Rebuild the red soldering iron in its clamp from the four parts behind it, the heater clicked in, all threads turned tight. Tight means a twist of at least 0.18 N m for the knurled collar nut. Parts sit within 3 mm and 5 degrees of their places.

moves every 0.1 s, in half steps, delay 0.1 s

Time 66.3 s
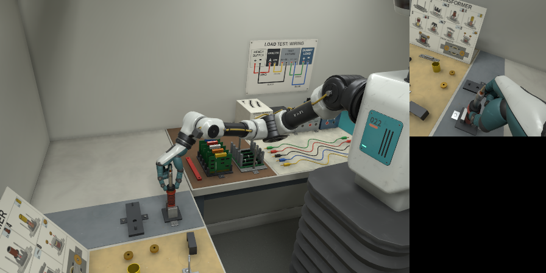C526 R475645450508592462402501482010t515529624i516565626m507544569r490541562l479540556e569617504

R508496497501590502500
R507496496500592500500m500500497r500501497l500501498
R507496496500592500500
R506498494502594499500t502513496m500500497l500501498
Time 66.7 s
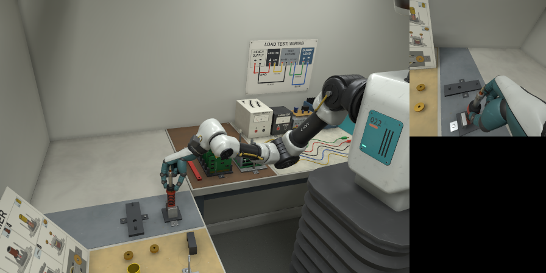C526 R475645450483592464410500543010t515529624i516565626m507544566r490541559l479540553e575634482

R506498494502598499500m500501498r499501498
R506496492502602499500
R505496490502608499500
R503496491502606499500
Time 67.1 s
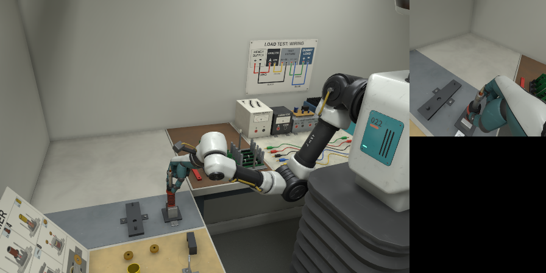C526 R476645450464592483459501591011t515528624i516564625m507545563r490542556l478541551e572640448

R501496491502586499500
R503496495502554499500t502510497i501490497
R504496499500508500500t501503499i500497499
R503496501500464500500t501499500i500501500
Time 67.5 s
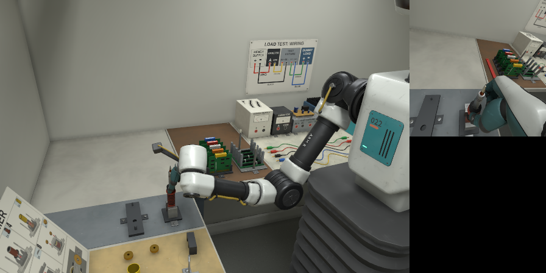C526 R476645449462592507518500598011t514528624i516564625m507545563r490542556l478541551e561634434

R504496505500424500500t500496500i500503500
R502496506500402500500t500495500i501505500m500500501r500500501
R501496508500394500500t500494500i500506500m500499505r500498503l500499504
R498496507501396502500t500497500i500504500m500500506r500498506l500499503
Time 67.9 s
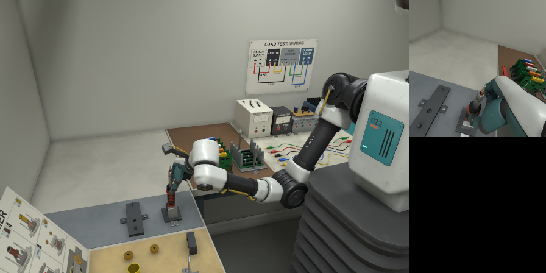C526 R476645449463592489473500596016t515525624i516568626m507545563r490542556l478541551e570639443

R497496503501402502500i499502500m500500506r500499504l501497504
R496496501500406500500m500500506r500500503l501499504
R497496499498408501500r500500502l501499504
R497496499498412501500m500499503r500500502
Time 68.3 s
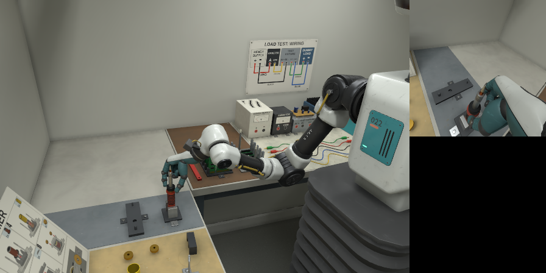C526 R475645450479592468416500555021t515522624i515572626m507544571r490540562l479539556e575637474

R497496499499414498500r500500502
R495496497499416498500m500500501r500500502l500500501
R493496498497418499500r500500502
R491496499497418499500r500500502
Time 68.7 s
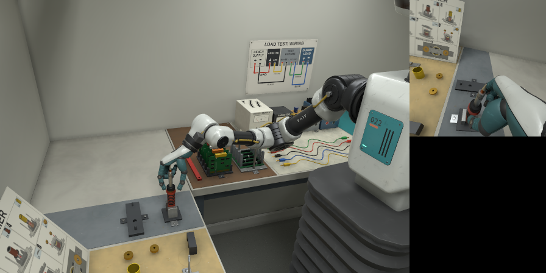C526 R476645450506592462401501486021t515522624i515572626m507543574r490540564l479539559e569617503

R491496499498418501500
R493494498498420501500
R494494496500414500500
R496496493500406500500
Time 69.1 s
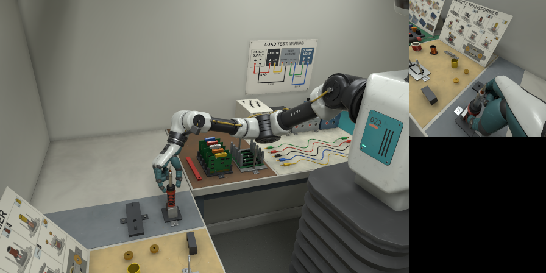C526 R475645450524592469421500439021t515522624i515572626m507544574r490540566l478539559e558615498

R499496490500406500500t500504500i500494500
R501496491501424502500
R503494495501446502500t500504500i500494500
R504496499500472500500t500503501i500494500
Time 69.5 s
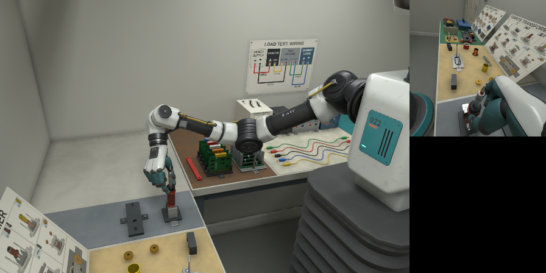C526 R474645449538592491477500403015t515525624i515567626m507544574r490540566l478539559e537610474

R504496501t500503500i500494500
Rt500504500i500498500
Rt500502500i500496499
R503498501503510501500t501509498i502487496m500500499r500500499
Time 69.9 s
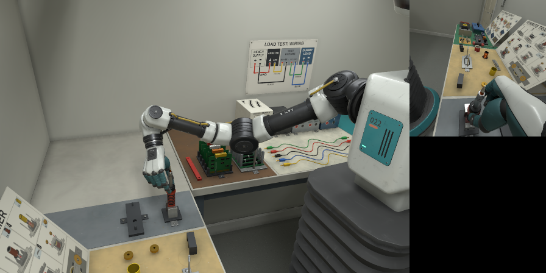C526 R475645449539592493485499401012t515527625i515566626m507544574r490540566l478539559e535609473

R503496501503536501500t502521493i504475491m500500497r500500497l501501498
R506496504502560499500t504533486i507465483
R506494506500570500500t504535485i507464482m500500497r500500497l501501497
R506494506498572501500m500500497r500500497
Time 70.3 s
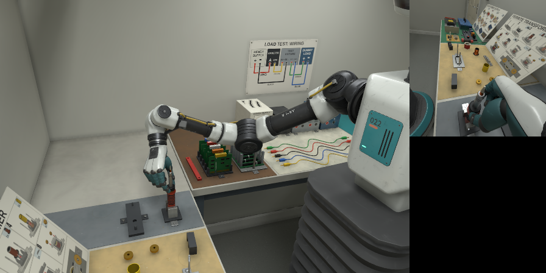C526 R474645449536592486463501407010t515529624i515564626m507544572r490540564l479540558e542613481

R508496504500572500500m500500497l500500498
R507496502500572500500m500500497r500500497l500500498
R509494501500572500500m500500497l500500498
R509496501500572500500
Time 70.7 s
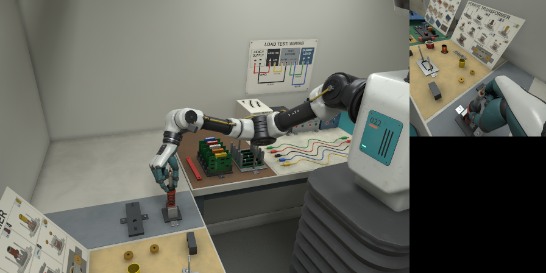C526 R475645450525592470422501438009t514529624i516564626m507544568r490540561l479540555e558615498

R508496499501572502500t506533486m500500497r500501497l500501498
R510494499499572503500
R509494497498568501500t506533485m500500497l500501498
R508494497500566500500
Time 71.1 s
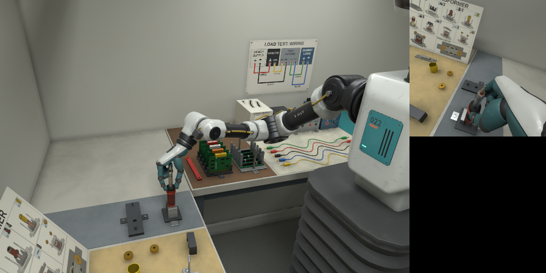C526 R475645450506592462401500485009t514530624i516564626m507544565r490541558l478541553e570617503

R507494496500564500500m500501498r500501499l500501499
R509494495501564502500
R507494496501564502500
R507494496500564500500t508533486r499501499
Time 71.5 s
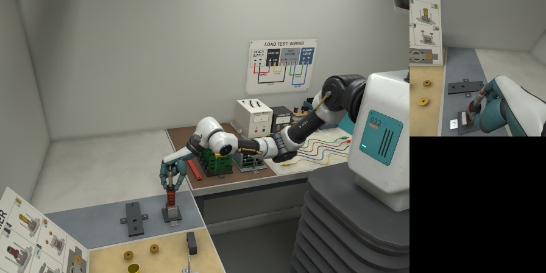C526 R475645450488592463405500531009t513530624i516564626m507545562r490542557l478542551e575631489

R507494496500564500500
R507496496502564499500
R506494494502564499500t512533486
R506496492500556500500
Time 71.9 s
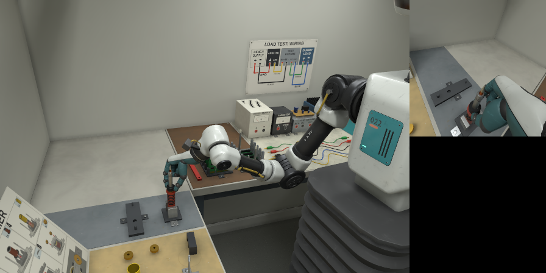C526 R476645450473592472429500570009t509530623i516564626m507545562r490542556l478542551e575640464

R504496494501534502500
Rt516532486r500501500
hold
hold
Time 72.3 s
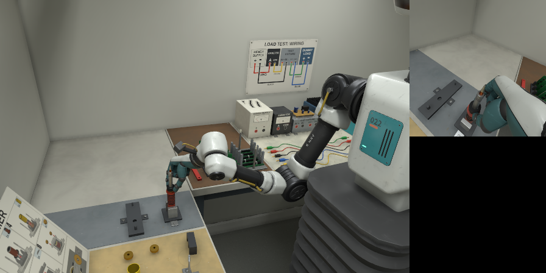C526 R476644450466592480449500586008t508531623i517564626m507545562r489543556l478542551e574641451

R503496495500520500500t518532486
R503496495500538500500
R502496493500530500500
hold
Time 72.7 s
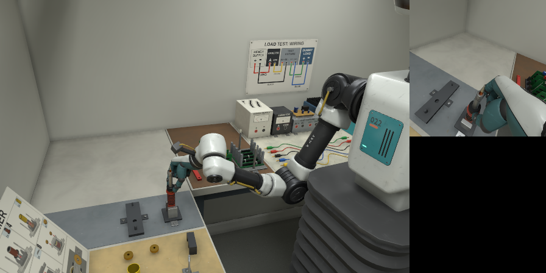C526 R476645449464592484460500592009t510530623i517564626m507545562r490543556l478542551e572640446

Rt518533485i506464482
hold
R503496497500506500500
R500496494501522502500i508465483
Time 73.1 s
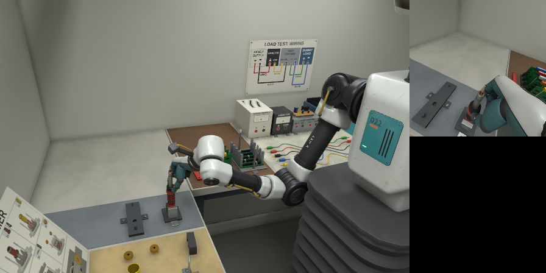C526 R476645450464592486465500594009t512530623i515564626m507545562r490543556l478542551e571640445

R496496493501534502500
R491494490499526503500i507468484
hold
hold
